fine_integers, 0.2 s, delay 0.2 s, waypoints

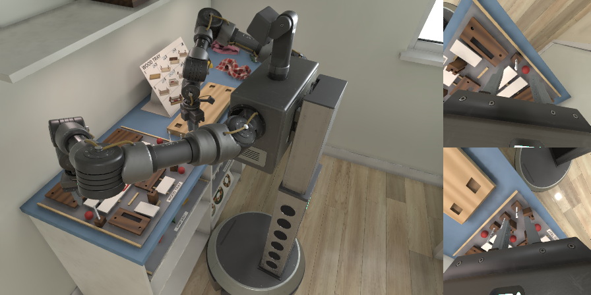R 360 54 152, 0 0 -100, -92 39 0, 30. L 454 532 147, 0 0 -100, 75 66 0, 56. Base. Camera -208 867 948, 35 -66 -67, -87 -49 3
36033,5381,15159,17315,-26149,5,2998,45405,53174,14686,-12989,-28592,-32,5575,0,0,0

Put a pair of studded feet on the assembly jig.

36113,5430,14096,17337,-26199,-46,2998,45340,53082,14102,-13113,-28598,-170,2773,0,0,1
